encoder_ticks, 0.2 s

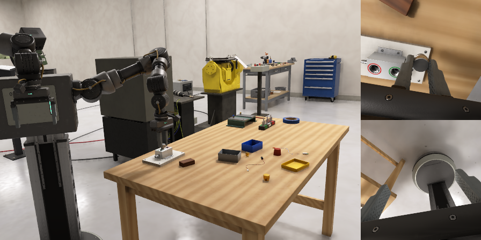R joints 140 -12 -116 87 -54 50 -166, 452 70 316, 0 0 -100, 0 -100 0, 110. L joints 20 113 -40 128 -63 7 152, 254 564 113, 0 0 -100, 56 -83 0, 25. Torso joints 683. Base. Camera 1598 289 553, -94 26 -23, 27 96 -4
3636,1916,733,3035,1432,2619,155,110,2277,3338,1596,3509,1336,2124,3777,25,683,0,0,2048

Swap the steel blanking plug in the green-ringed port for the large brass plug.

3636,1916,733,3035,1432,2619,154,110,2276,3338,1599,3509,1334,2124,3778,0,683,53,0,2040
